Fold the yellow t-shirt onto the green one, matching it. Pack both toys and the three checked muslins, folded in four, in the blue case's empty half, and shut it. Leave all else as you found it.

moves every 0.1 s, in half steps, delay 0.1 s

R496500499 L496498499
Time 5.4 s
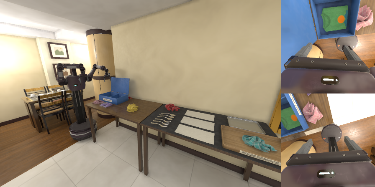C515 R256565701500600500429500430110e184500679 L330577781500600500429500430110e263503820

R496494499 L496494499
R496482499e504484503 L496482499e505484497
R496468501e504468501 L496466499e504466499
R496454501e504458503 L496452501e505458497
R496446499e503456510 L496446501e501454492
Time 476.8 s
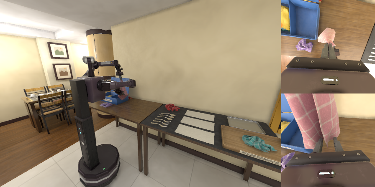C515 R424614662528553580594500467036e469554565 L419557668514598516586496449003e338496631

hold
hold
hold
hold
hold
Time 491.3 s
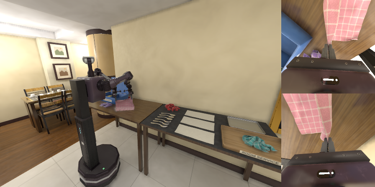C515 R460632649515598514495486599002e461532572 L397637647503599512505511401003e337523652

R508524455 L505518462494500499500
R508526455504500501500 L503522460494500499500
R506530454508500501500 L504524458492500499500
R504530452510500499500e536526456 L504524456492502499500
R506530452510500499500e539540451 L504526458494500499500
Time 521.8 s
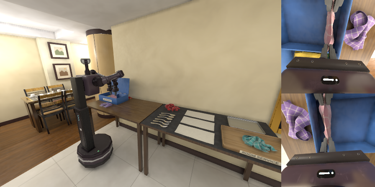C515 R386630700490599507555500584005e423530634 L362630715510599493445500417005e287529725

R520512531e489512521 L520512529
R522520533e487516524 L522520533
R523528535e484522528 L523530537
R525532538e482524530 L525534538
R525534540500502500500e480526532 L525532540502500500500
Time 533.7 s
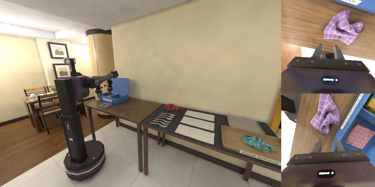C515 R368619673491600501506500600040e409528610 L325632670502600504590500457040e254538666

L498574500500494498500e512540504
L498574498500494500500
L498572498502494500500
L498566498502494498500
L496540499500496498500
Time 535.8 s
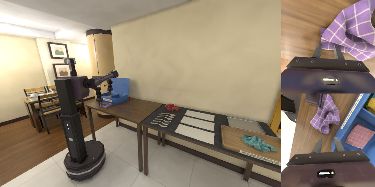C515 R368619673491600501506500600040e409528610 L325663670502600505593500463035e258559666

hold
L498500498500500500497
L498500498500500500497
L498500498500500500495
hold
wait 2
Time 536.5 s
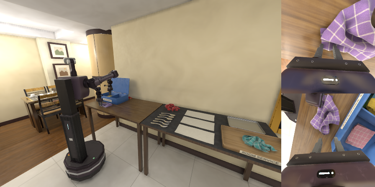C515 R368619673491600501506500600040e409528610 L325663670502600505593500463032e258559666

hold
hold
L496500499500500500497
L496500499500500500497
hold
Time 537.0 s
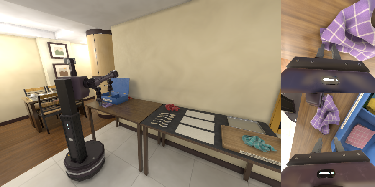C515 R368619673491600501506500600040e409528610 L325663670502600505593500463024e258559666

L498500498500500500495
hold
hold
hold
L498500498500500500497
hold
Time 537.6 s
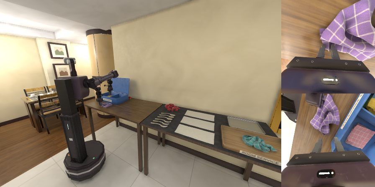C515 R368619673491600501506500600040e409528610 L325663670502600504593500463016e258559666

L496500497500498500495
hold
hold
hold
L498500500500500500494
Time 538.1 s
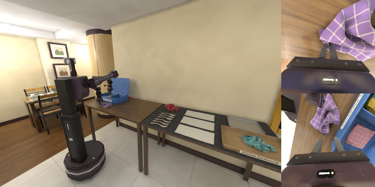C515 R368619673491600501506500600040e409528610 L325663670502600504593500464011e258559666

L498500500500500500494
hold
hold
hold
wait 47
R488508502500498500500 L493496495
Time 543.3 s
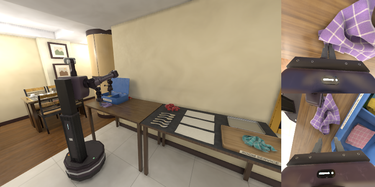C515 R368619673491600501506500600040e409528610 L325663670502600504593500464003e258559666

R477518507 L485490492e483508504
R473526508500496498500 L477490489e473516504
R471530508501494496500 L470496486e467510506
R469532506500496498500 L466498481
R471532506500496498500 L466498481
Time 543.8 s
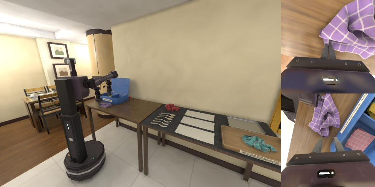C515 R362626675492600500502500600040e404531617 L319662667502600504593500464003e250561667

R473532506500496498500 L468496482
R473536506500496498500 L468498482
R473534506500496498500 L468500484
R471534506500496498500 L466500483
R469534506502496498500 L466498481
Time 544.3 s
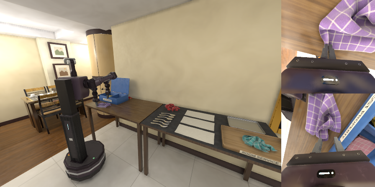C515 R355636678494600499498500600040e399536624 L311662663502600505593500464003e242561668

R473530504502496498500e474512527 L468498482
R484518502 L481500489
R494504499500498500500
L498498498
hold
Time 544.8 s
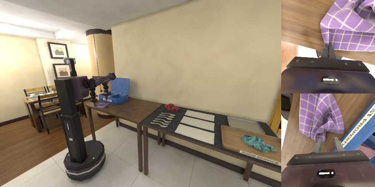C515 R350641679495600500496500600040e396537628 L305662660502600504593500464003e239561668

hold
hold
R498500500 L496500497
R494504501500494500500 L482496487500504500500
R488508502500486500500 L467492477500508500500
R484508502500484500500 L459490474502508498500
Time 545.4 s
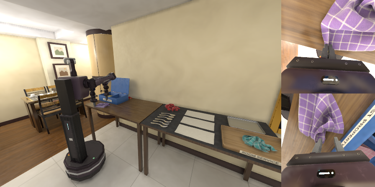C515 R350642680495600500492500600040e395538629 L303661659502600504592500462003e235560668

R484508502500484500500 L457492474500508500500
R485510504500484500500 L459492474500508500500
R487510504500484500500 L461492475500508500500
R488510502502486500500 L459492472500508500500e468488496
R486508502502486500500 L463492475500508500500
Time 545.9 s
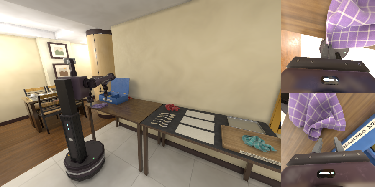C515 R346645681495600498477500597040e391539632 L292659652503600505589500455003e225558667

R490504501 L478494485
hold
R500500498
hold
hold
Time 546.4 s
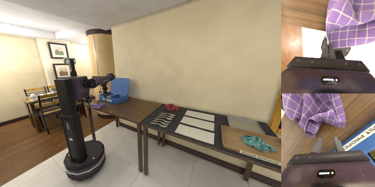C515 R344646682495600499472500596040e390539633 L288658649503600504588500452003e223557667

hold
R483506510500506498500
R465516523500512498500
R457520531500514498500
R457520531500514498500
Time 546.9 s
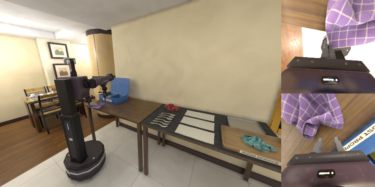C515 R340649685496600499478500598040e383543637 L288658649503600504588500452003e223557667

R460520529500514498500
R464516525502512498500
R478508513502508500500
hold
hold
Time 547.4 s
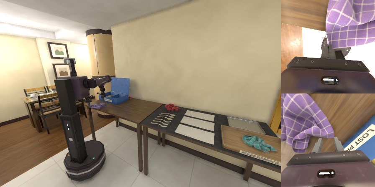C515 R331653692497600499488500599040e375547641 L288658650503600504588500452003e223557667

hold
hold
R500500498
R500500500
Re492496503
hold
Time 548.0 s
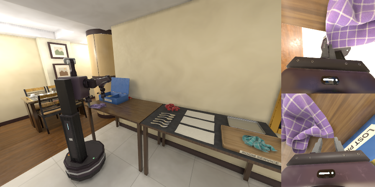C515 R331653692496600500488500599040e375547641 L288658649503600504588500452003e223557667

R500498498
hold
hold
R500512498
R500526498
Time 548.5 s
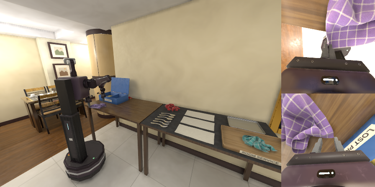C515 R331654692496600500488500599040e374547641 L288658649503600504588500452003e223557667

R501530496
R501528496
R500522498
R500516498
R500512498
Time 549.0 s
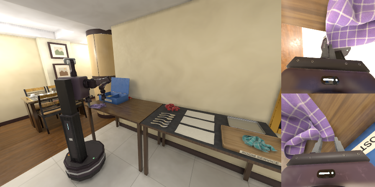C515 R331662692496600500488500599040e373552642 L288658649503600504588500452003e223557667

R500512498
R500508498
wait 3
R500502498500500500494
hold
hold
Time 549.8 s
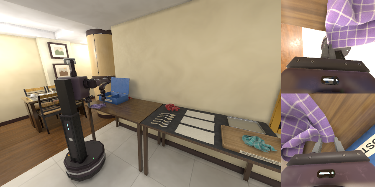C515 R331663692497600500488500599040e372553642 L288658649503600504588500452003e223557667

hold
hold
R501502496
R501502496500500500497
hold
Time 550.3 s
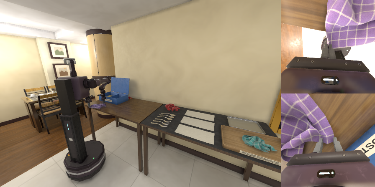C515 R331663692497600500488500599031e372553642 L288658649503600504588500452003e223557667

hold
hold
R501502496500500500496
hold
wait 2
R501502496500500500496
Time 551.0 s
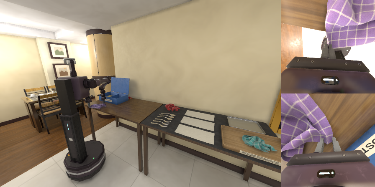C515 R331663692497600500488499599027e372553642 L288658649503600504588500452003e223557667

hold
hold
hold
R501502496500500500496
hold
hold
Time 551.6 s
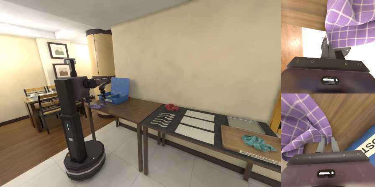C515 R331663692497600500488499599020e372553642 L288658649503600504588500452003e223557667

hold
R501502496498500500496
hold
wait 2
R501502496500500502496
hold
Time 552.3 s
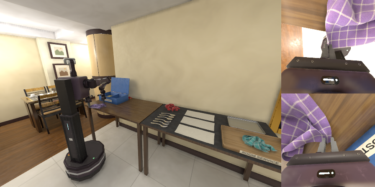C515 R331663692497600500488500599012e372553642 L288658649503600504588500452003e223557667

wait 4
R501502496500500500494
R501502496500500500494
R501502496500500500494
R501502496500500500495
hold
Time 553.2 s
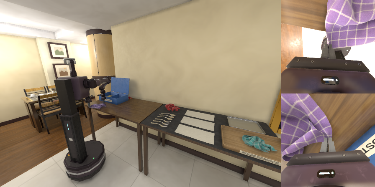C515 R331663692497600500488500599003e372553642 L288658649503600504588500452003e223557667

hold
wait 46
R504478499500494500500 L501480504500506500500
R506454499500488500500 L503462510500510500500
R506444499500488500500 L504456513502510500500
R508442497500488500500 L505454511500512500500
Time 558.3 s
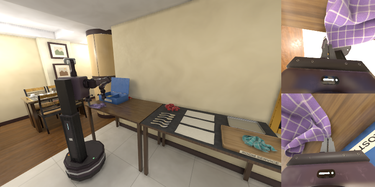C515 R332657692497600500482500598003e374548641 L288653651503600504585499448003e222553667

R510430497500482500500e507452493 L501442510500518502500e490458499
R512420500500478500500e505444491 L499428510500522502500e486450496
R514416500500476500500e506446489 L499422508500524502500e487442492
R514416498498476500500 L499422510500524502500e491430489
R512414498500474500500 L499420510500524502500e488424484
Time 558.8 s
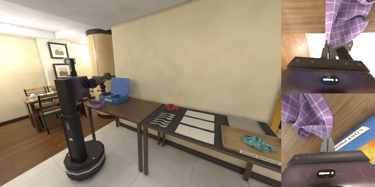C515 R335636693497600499464500593003e378533638 L288635655503600504574500433003e219538665

R514416498500476500500 L497422510498524502500e491422477
R514416500500476500500 L497422508498526502500e487436476
R512416498500478500500 L497422508500524500500e488442472
R512416485498492500500 L495420503500520500500e488436466
R516418474498508500500 L492418499500516500500e485436460
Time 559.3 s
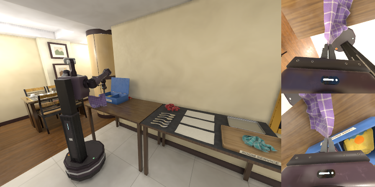C515 R339613692497600499445500583003e380519631 L287613658503600502556500417003e215519657

R516418470500514500500 L493418495500514500500e484442457
R516418470500514500500e509456465 L493418493500516500500e485452460
R516418470500516500500e501450462 L491418495500516500500e486450456
R514424472500514500500e497454463 L491424495500512502500e490454456
R507454481498508500500e493472479 L495454495500508502500e497476475
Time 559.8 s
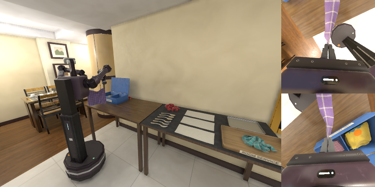C515 R343590685497600499456499590003e383506620 L285590657504600502543500410003e209504644

Le501494496
R502500502
hold
hold
R499498494
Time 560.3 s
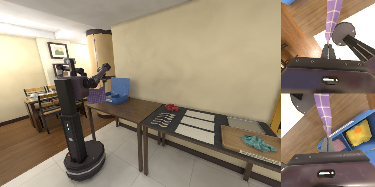C515 R344586684497600498458500591003e383505619 L285586657503600501541500409003e209503643

R499496492
R497496492 L501498496
hold
hold
hold
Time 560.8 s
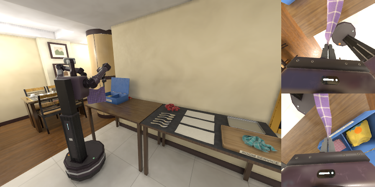C515 R344586683497600498458500591003e383505619 L285586657503600502541500409003e209503643

hold
hold
hold
hold
hold
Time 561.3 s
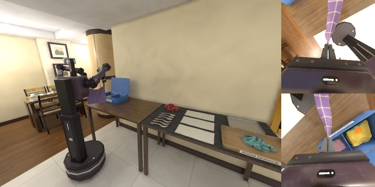C515 R344586683497600498458500591003e383505619 L285586656503600502541500409003e209503643

hold
hold
hold
hold
hold
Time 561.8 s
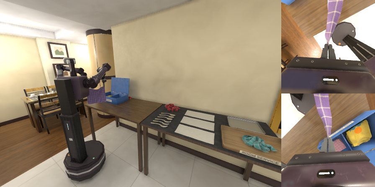C515 R344586683497600498458500591003e383505619 L285586657503600502541500409003e209503643

hold
hold
hold
hold
hold
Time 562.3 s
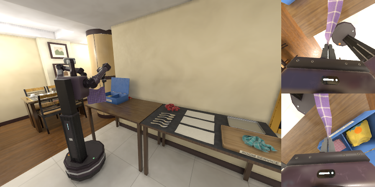C515 R344586683497600498458500591003e383505619 L285586657503600502541500409003e209503643

hold
hold
hold
hold
hold
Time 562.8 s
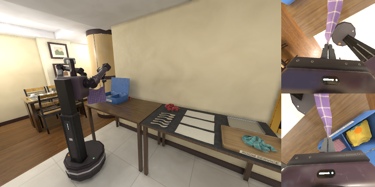C515 R344586683497600498458500591003e383505619 L285586657503600502541500409003e209503643

hold
hold
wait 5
B500499499
B500493494
B501483486
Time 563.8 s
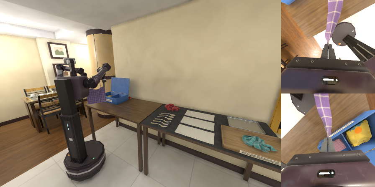C515 R344586683497600498459500591003e384505618 L285586657503600502541500409003e211503644

L507498495500500500500 B502472477
B502462469
B501453462
B501446456
B501443453
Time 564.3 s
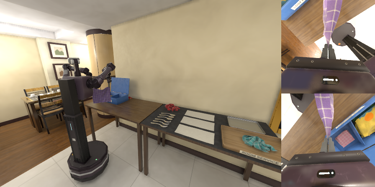C515 R377586672497600498469500595003e413505600 L315586653503600501530500405003e244503649

B501442452
B501442452
B502444454
B502449458
B501456463
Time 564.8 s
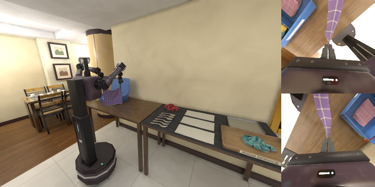C515 R426586647496600499487500599003e447504571 L362586639503600500512500401003e290503649

B501465470
B501475479
R490498503500500498500 B501486488
R492498503
hold
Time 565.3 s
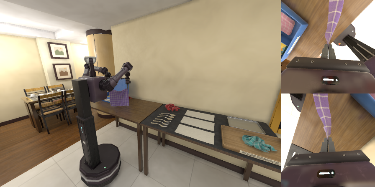C515 R448586632496600500496500600003e459504558 L383586630503600500504500400003e307503647

hold
hold
hold
hold
hold
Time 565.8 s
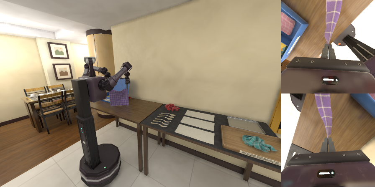C515 R447586633497600500496500600003e459505558 L382586630504600500504500400003e307503647

hold
hold
R510506517 L508506517
R521512537 L519512537
R526516546 L524516546
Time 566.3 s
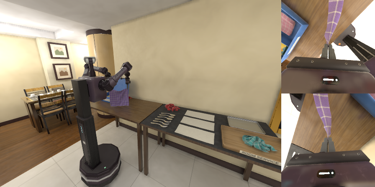C515 R448587635497600500496500600003e458506562 L384587633504600500504500400003e309504648

R524516546 L524516546
R522514543 L523514541
R523514541 L521512539e526502504
R523514539 L521514541
R525514542 L523514541
